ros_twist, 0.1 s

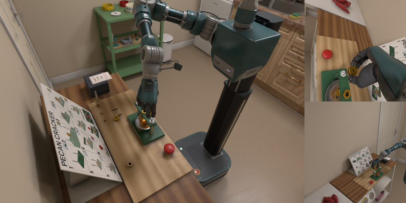R 496 66 182, 1 -1 -100, 53 85 0, 23, tips 14 26 124, 24 63 125, 6 64 125, -10 42 56, -22 42 51. Base. Camera 728 528 746, -32 -64 -70, -90 44 2

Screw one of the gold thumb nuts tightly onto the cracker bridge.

twist: {linear: {x: 0.003, y: -0.002, z: -0.049}, angular: {x: 0.00, y: 0.00, z: 0.00}}
gripper: {position: 0.008}
thumb: {thumb_x: 0.000, thumb_y: 0.000, thumb_z: 0.000}
index: {index_x: 0.000, index_y: 0.000, index_z: 0.000}
middle: {middle_x: 0.000, middle_y: 0.000, middle_z: 0.000}
ring: {ring_x: 0.000, ring_y: 0.000, ring_z: 0.000}
little: {little_x: 0.000, little_y: 0.000, little_z: 0.000}
cmd_vel: {linear: {x: 0.000, y: 0.000}, angular: {z: 0.00}}
